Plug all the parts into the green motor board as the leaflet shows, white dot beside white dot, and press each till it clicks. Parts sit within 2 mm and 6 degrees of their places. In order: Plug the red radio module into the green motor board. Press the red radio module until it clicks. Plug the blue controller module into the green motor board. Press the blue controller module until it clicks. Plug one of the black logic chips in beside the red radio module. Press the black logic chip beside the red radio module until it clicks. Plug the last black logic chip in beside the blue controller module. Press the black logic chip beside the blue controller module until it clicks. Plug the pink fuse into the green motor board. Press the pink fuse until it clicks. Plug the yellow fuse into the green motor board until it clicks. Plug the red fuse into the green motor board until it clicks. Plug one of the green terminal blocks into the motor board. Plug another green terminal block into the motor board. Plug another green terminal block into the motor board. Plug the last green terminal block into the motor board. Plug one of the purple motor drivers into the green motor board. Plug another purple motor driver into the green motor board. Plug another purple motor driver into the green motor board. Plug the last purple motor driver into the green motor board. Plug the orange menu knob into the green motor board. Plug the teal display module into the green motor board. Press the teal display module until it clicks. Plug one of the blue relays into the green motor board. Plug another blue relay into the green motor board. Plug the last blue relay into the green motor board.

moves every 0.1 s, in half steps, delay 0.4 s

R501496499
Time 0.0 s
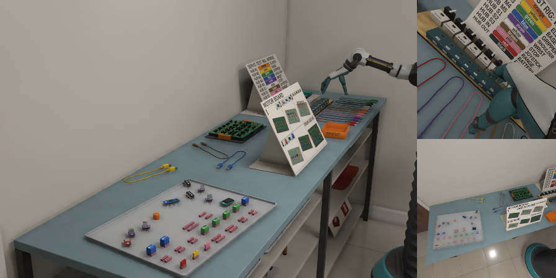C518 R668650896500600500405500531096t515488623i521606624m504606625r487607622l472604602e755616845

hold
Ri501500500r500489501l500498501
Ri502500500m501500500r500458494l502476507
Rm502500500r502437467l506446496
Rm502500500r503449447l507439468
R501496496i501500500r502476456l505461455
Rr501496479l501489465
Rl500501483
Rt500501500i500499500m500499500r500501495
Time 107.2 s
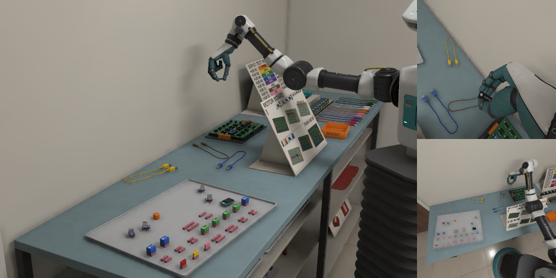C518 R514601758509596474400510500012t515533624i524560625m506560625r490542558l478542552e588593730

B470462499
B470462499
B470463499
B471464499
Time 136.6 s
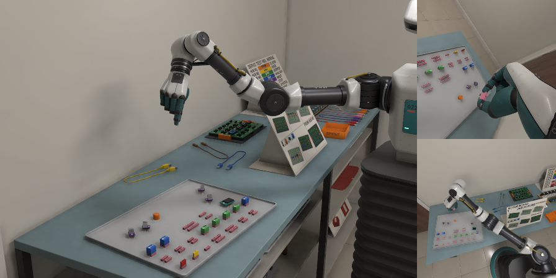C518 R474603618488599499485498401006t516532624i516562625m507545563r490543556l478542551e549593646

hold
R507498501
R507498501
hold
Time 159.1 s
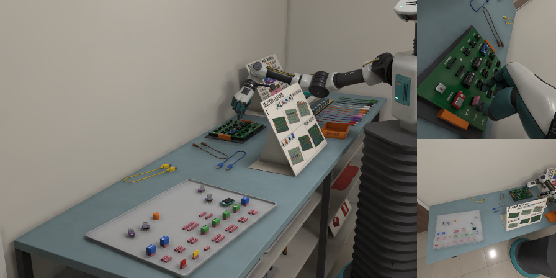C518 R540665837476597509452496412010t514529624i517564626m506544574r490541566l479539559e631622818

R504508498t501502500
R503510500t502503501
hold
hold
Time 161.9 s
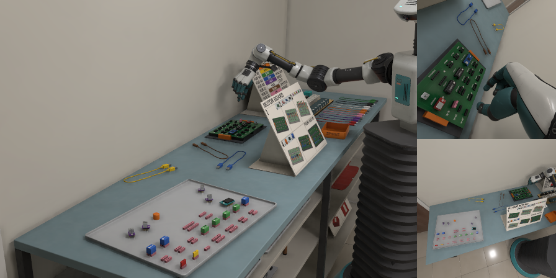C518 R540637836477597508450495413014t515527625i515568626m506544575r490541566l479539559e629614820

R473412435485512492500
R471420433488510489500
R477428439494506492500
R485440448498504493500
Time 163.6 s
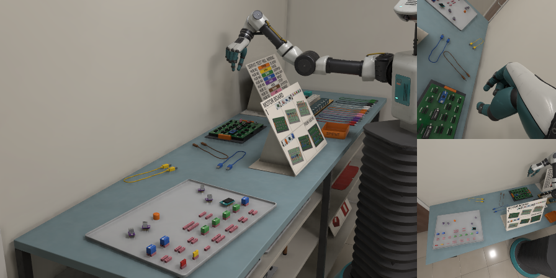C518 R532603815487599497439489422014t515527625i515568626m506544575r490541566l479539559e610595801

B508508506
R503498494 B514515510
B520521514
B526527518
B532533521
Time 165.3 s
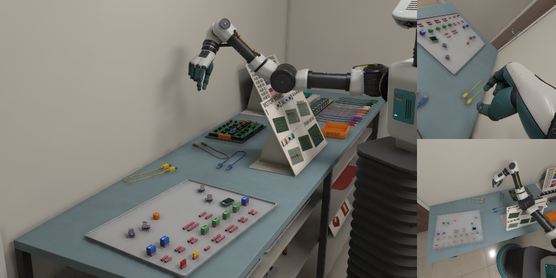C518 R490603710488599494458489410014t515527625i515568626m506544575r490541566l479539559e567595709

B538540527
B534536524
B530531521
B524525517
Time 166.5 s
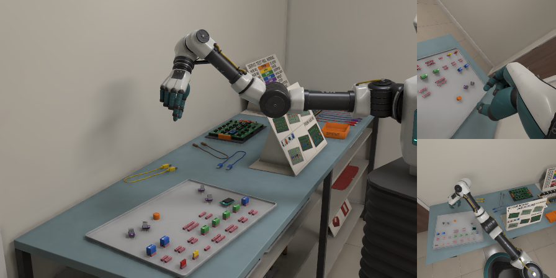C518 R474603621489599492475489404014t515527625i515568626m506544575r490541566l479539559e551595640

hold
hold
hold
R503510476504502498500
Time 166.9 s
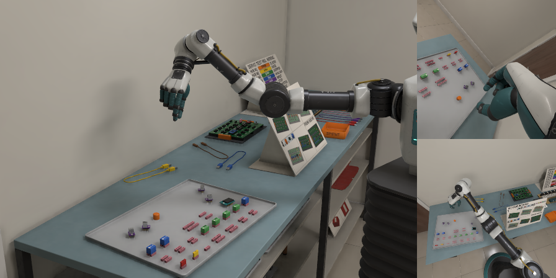C518 R474603621489599492475489404014t515527625i515568626m506544575r490541566l479539559e551595639

R500526446507504498500
R500546414511506497500
R499556402513510498500
R502562397514512499500
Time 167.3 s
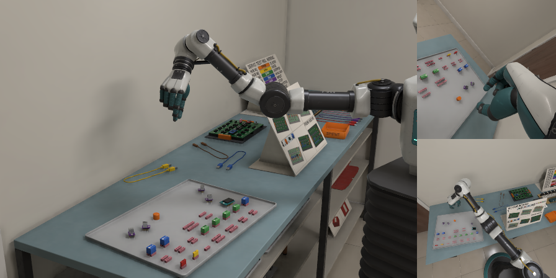C518 R474603621489599492475489404014t515527625i515568626m506544574r490541566l479539559e551595639

R505564399513512501500
R511568399513512501500
R513570399511512502500
R516572399510512504500
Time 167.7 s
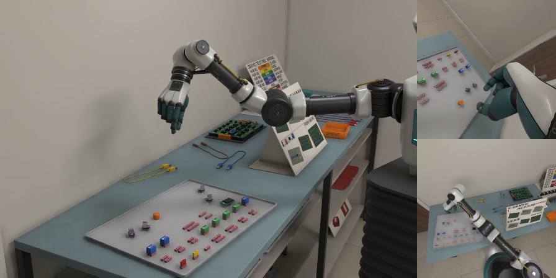C518 R473612605491600499470497405014t515527625i515568626m506544575r490541566l479539559e551604628

R519572401510512507500
R525572404509514508500
R529572405508514510500
R532574408506514511500
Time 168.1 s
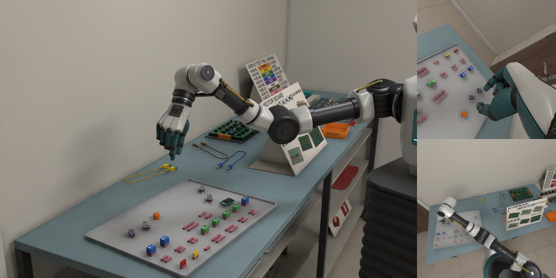C518 R474626587491599508463504407014t515527625i515568626m506544575r490541566l479539559e555614616

R535574408505514513500
R541576407502514515500
R545572411502514518500
R546572420502512518500
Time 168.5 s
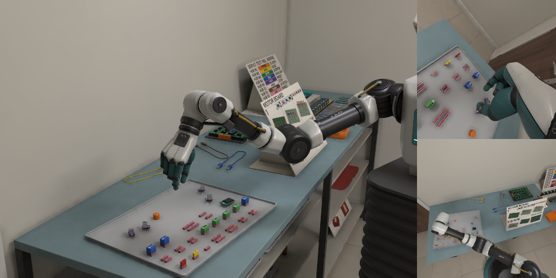C518 R478640568487598515454507411014t515527625i515568626m506544575r490541566l479539559e562625604

R543568429501510517500
R533558449501506514500
R524546468502504510500
R512526487500502506500
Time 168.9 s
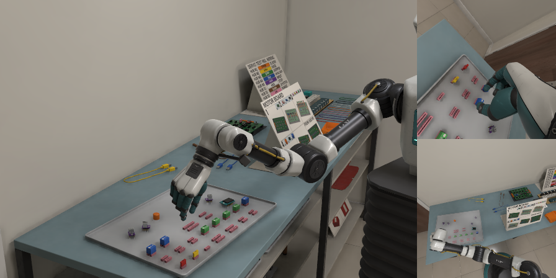C518 R485655551479596518446504416014t515527625i515568626m506544575r490541566l479539559e574637594

hold
hold
hold
hold
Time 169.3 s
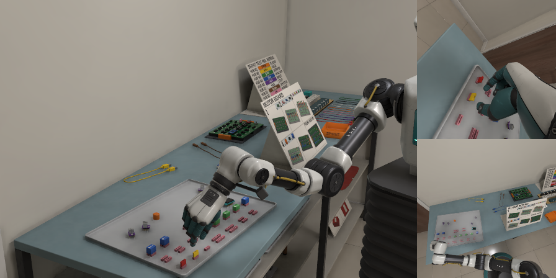C518 R490666542472594520442501419014t515527625i515568626m506544575r490541566l479539559e582642590

hold
hold
R500496503
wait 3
R499508499500502500500
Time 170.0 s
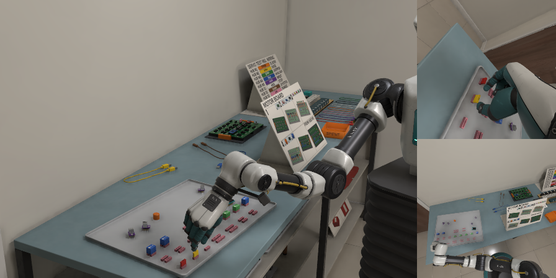C518 R490667542472594520442500419014t515527625i515568626m506544575r490541566l479539559e582643590

R496520502500504500500
R494526503
R495522506501502501500
R496516504
R499512504
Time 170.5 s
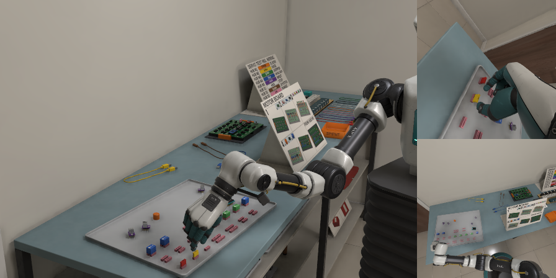C518 R489668542472594520441500419014t515527625i515568626m506544575r490541566l479539559e582643590

hold
hold
hold
Rt500506500i500495500
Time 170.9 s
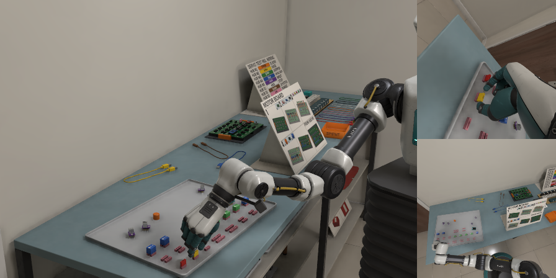C518 R488673543472594521440500420014t515527625i515568626m506544575r490541566l479539559e582643591

hold
Rt500506500i500495500
Rt500505500i500495500
Rt501503499i501495499m500500499
Rt501507497i501491497m500500497r500500498l500500498
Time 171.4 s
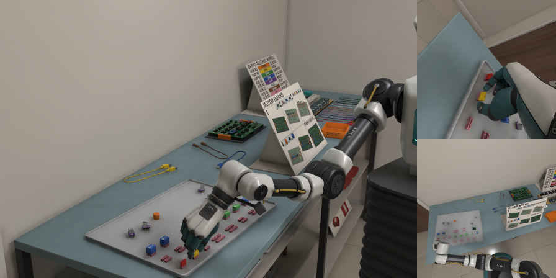C518 R488673544472594521440500420010t515529625i515566626m506544574r490541566l479539559e582643591

Rt501511496i502488496r500500497
R503492500t501512496m500500497l501500497
R503488500m500500497r500500497
R503478500i502489497m500500497r500500497l501501498
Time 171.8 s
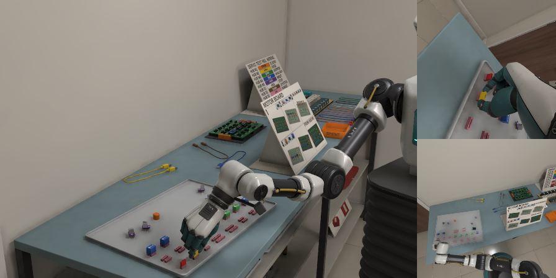C518 R488673543472594521440500420006t515532625i515562626m506544573r490541566l479539559e582643591

R501472501m500500497l501500498
R497456506499500499500m500500497r500500497l500500498
R491442516498500496500
R479422535500496492500t501511497i501488496m500500497r500501497l500500498
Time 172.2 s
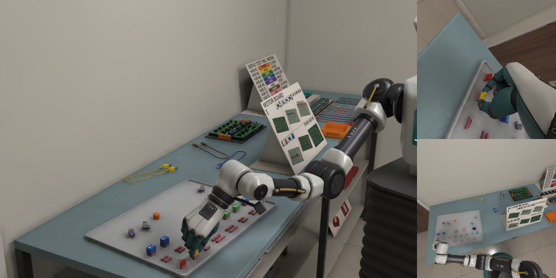C518 R488672543472594521440500420005t515533624i515562625m507544570r490541562l479539556e582643591

R472414555499494489500
R464406570501492487500m500500497r499501498l500501498
R464406578499490486500
R467406581499488486500
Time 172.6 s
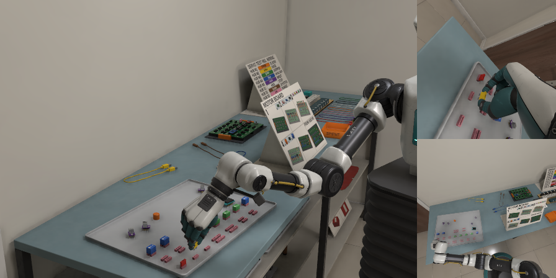C518 R486664545474594520440500420005t515533624i516562626m507544567r490541559l479540554e578639592

R473408583496488486500m500501499r500501499l500501499
R477408585497486489500
R480408587497486489500
R485410589495486490500
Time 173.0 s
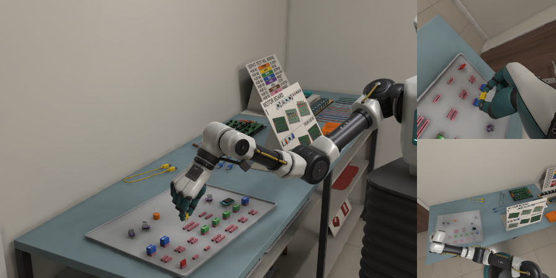C518 R480648558481596519446505416005t515532624i515561625m507544564r490542557l479540552e566628599

R489412590494486489500
R493414594492484490500
R498414595491484492500
R501416598488486495500
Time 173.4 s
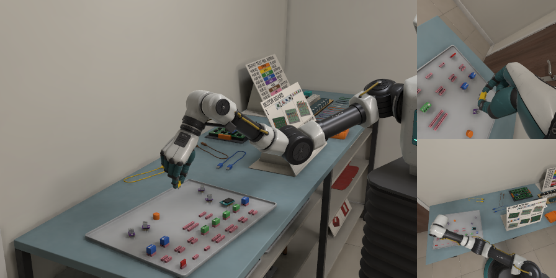C518 R475631575487598515454508412006t515532624i515561625m507545563r490542556l478541551e557616609

R506422595488486495500
R508432586490488496500
R510444569491490498500
R509466541494494497500
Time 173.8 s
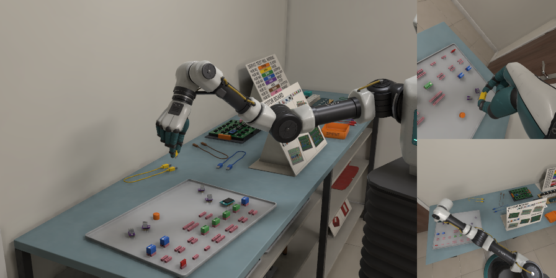C518 R473616592491599509463505407006t515532624i515561625m507545563r490542556l478541551e552602619

hold
hold
hold
hold
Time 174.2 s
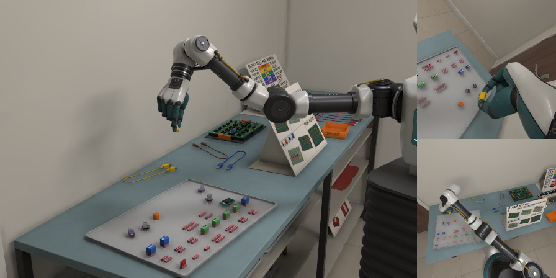C518 R474603608493600501471499404006t515532624i515561625m507545563r490542556l478541551e551593627

hold
hold
R507496501
hold
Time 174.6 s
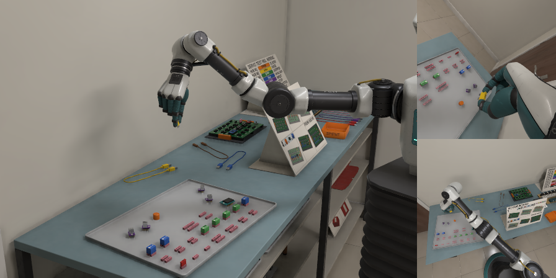C518 R474603608494600501471499404006t515532624i515561625m507545563r490542556l478541551e551592627

hold
hold
B499499500
B497498499
B495495497
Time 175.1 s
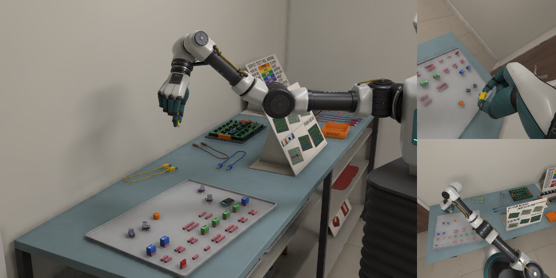C518 R474603608494600501471499404006t515532624i515561625m507545563r490542556l478541551e551592627

R507496501499500501500 B492492495
B488488494
B485485492
B482483491
B480481489
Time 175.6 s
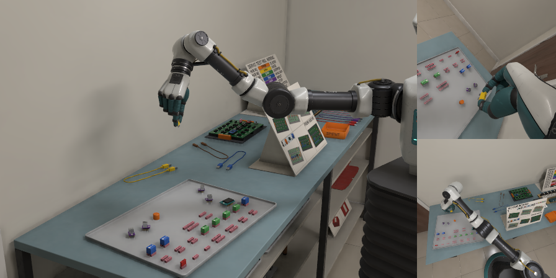C518 R475603612494600501470499404006t515532624i515561625m507545563r490542556l478541551e551593631

B477478488
B475476486
B473474486
B470472484
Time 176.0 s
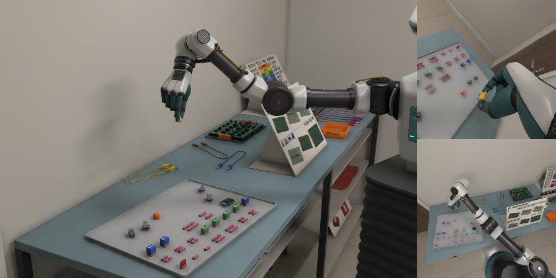C518 R476603625493600501468499405006t515532624i515561625m507545563r490542556l478541551e553593644

B468470483
B467468482
B465467482
B463466481
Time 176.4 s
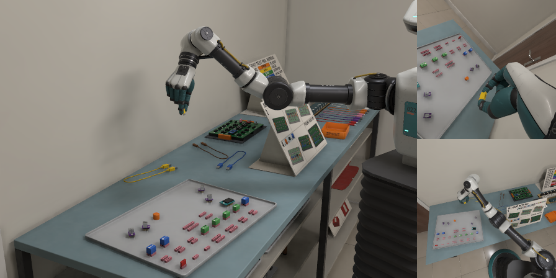C518 R478603647493600501465499406006t515532624i515561625m507545563r490542556l478541551e557593665

B463465480
B463464480
B462464480
B461463480
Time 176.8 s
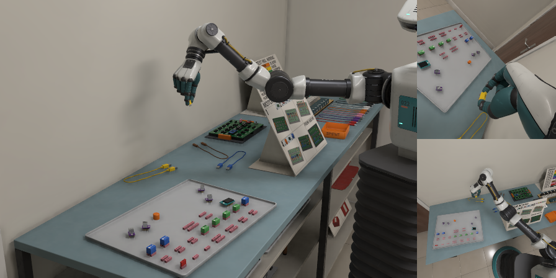C518 R483603676494600501460499408006t515532624i515561625m507545563r490542556l478541551e563593690

B461464480
R506496500 B461464479
B462464479
B462464480
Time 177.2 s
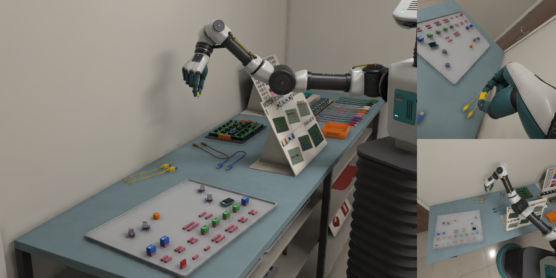C518 R491603709494600502455499411006t515532624i515561625m507545563r490542556l478541551e571593718

B463465481
B464467481
B466468482
B468469483
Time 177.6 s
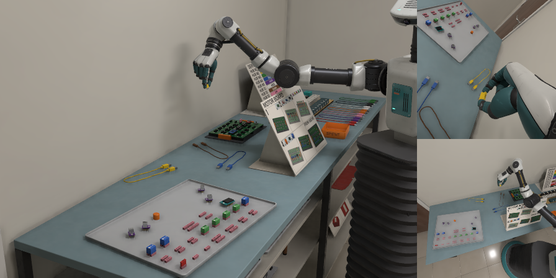C518 R502603745494600502449499414006t515532624i515561625m507545563r490542556l478541551e580593746

B470471484
B471473485
B474475486
B476477487
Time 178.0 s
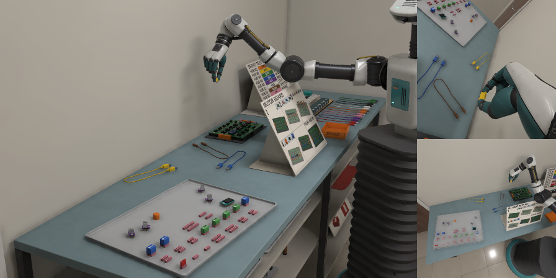C518 R511603771494600502445499417006t515532624i515561625m507545563r490542556l478541551e591593770

B479480488
B481482490
B484484492
B486487493
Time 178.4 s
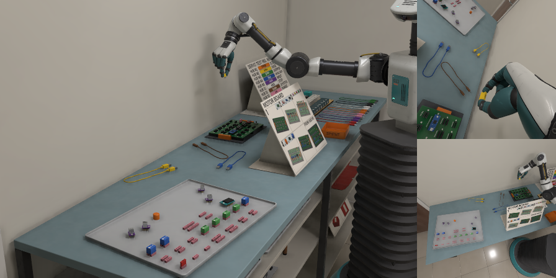C518 R520603793494600503441499419006t515532624i515561625m507545563r490542556l478541551e599593788

B490490495
B493493496
B496496498
hold
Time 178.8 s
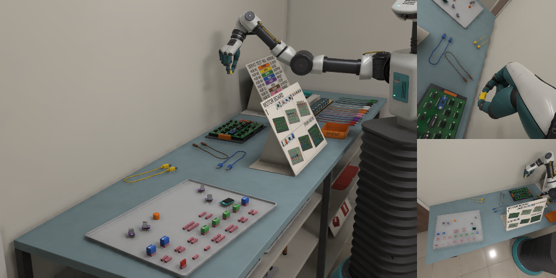C518 R527603808494600503439499421006t515532624i515561625m507545563r490542556l478541551e605593800

hold
hold
hold
hold
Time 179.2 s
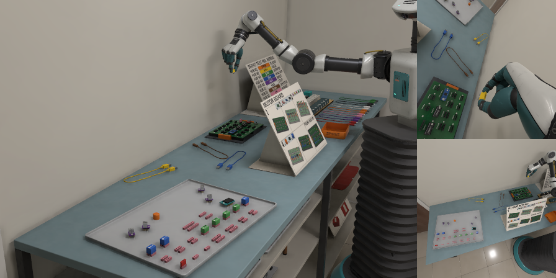C518 R529603813494600503438499421006t515532624i515561625m507545563r490542556l478541551e607593803

R508518515499500501500
R509542532499498504500
R512570552500498506500
R516582563502496507500
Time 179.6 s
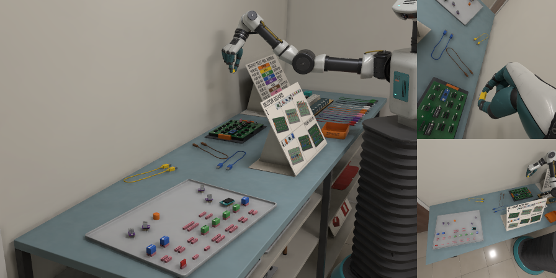C518 R529603813494600503438499421006t515532624i515561625m507545563r490542556l478541551e607593803

R519594566503496508500
R519596563503494511500
R521600557508494512500
R520602553511492515500
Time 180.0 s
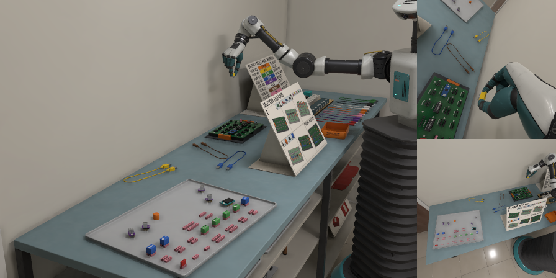C518 R530615821491600503439497421006t515532624i515561625m507545563r490542556l478541551e611602811

R519606547513492515500
R518606543513492515500
R517604535513492515500
R516594528512492514500
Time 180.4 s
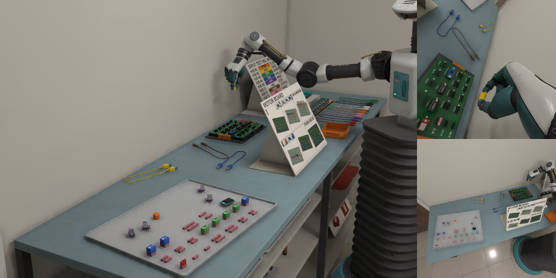C518 R532632832485599506442496418006t515532624i515561625m507545563r490542556l478541551e621615823

R512576516508494510500
R508556510505498507500
R506530503
R506510500501500501500
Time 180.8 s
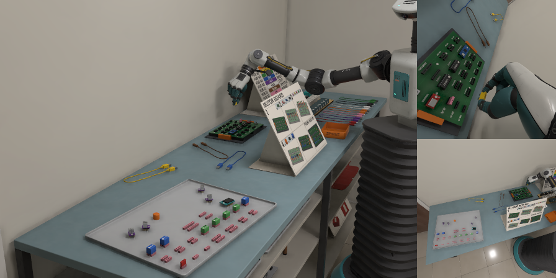C518 R535652840475596514447498415006t515532624i515561625m507545563r490542556l478541551e632624832

R504496498
hold
hold
R503506497
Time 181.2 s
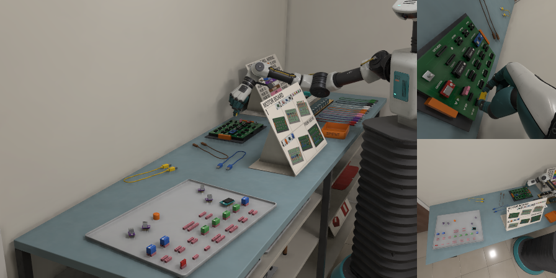C518 R535663842471594516449499414006t515532624i515561625m507545563r490542556l478541551e635626833

R503514497
R503518497
R503512497
hold
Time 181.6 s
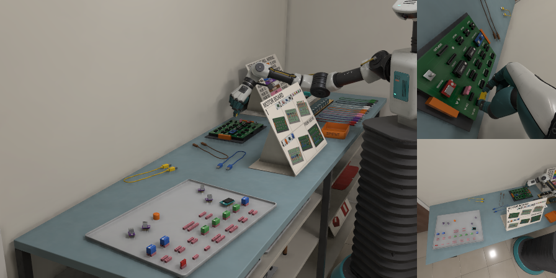C518 R535663842471594516449499414006t515532624i515561625m507545563r490542556l478541551e635626833

R504500498
R504498498
R504500498
R504502498
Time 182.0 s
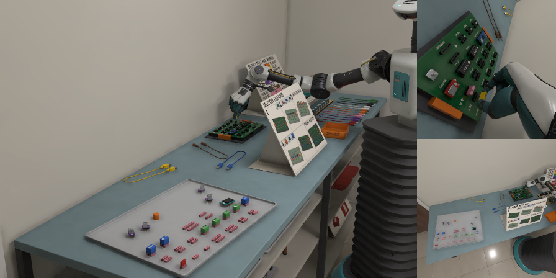C518 R535666842471594516449499414006t515532624i515561625m507545563r490542556l478541551e635627832

R504502498
R504502498
R503500497
hold
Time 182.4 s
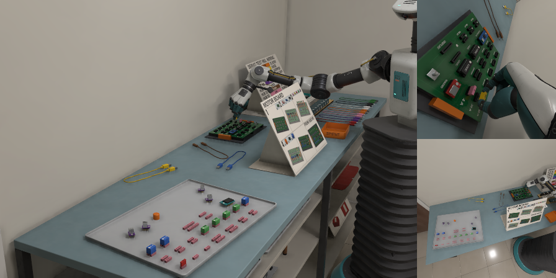C518 R535667842471594516449499414006t515532624i515561625m507545563r490542556l478541551e635628832

hold
hold
Rt502519494i503481493m500500501
Rt504530487i506471486l500500501
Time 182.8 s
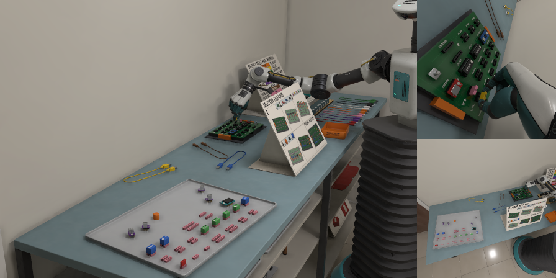C518 R535668842471594516449499414006t515532624i515561625m507545563r490542556l478541551e635628832

R503500500t504532485i506469484
R503502500t505532485l500501500
R503504500t505532486m500500499
R503506500i506468484
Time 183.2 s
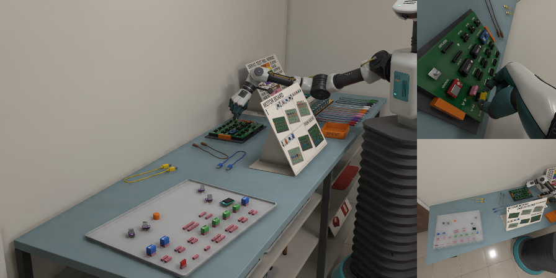C518 R535668842471594516449499414005t514533624i515561625m507545563r490542556l478541551e635628832

R503508500r500501499
R504512501
R504512501
R504514501
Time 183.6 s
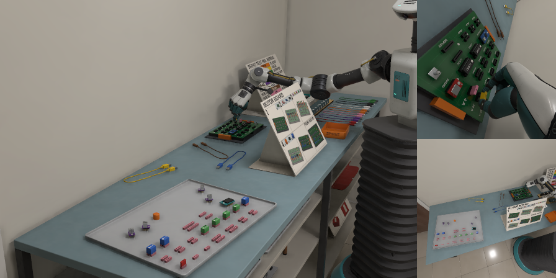C518 R535668842471594516449499414004t514534624i516561625m507545563r490542556l478542551e634628831

R503514500
hold
hold
hold
